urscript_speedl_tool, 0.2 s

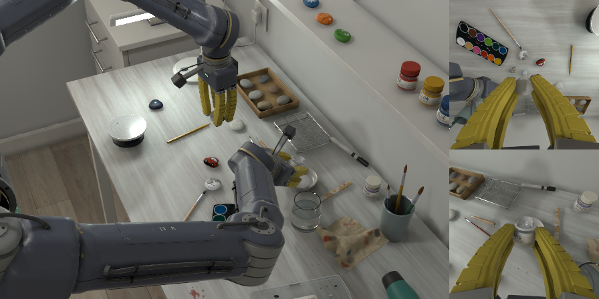R 160 1099 1156, 47 63 61, 70 15 -69, 34. L -26 938 1172, 0 100 0, -53 0 85, 23. Camera 1168, -1 67 75, 100 1 0

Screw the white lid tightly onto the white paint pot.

speedl(in_tool([0.026, -0.014, -0.083, 0.01, 0.59, -0.13]), a=5) # right
rq_move(199) # right
speedl(in_tool([0.000, 0.000, 0.000, 0.00, 0.00, 0.00]), a=5) # left
rq_move(248) # left
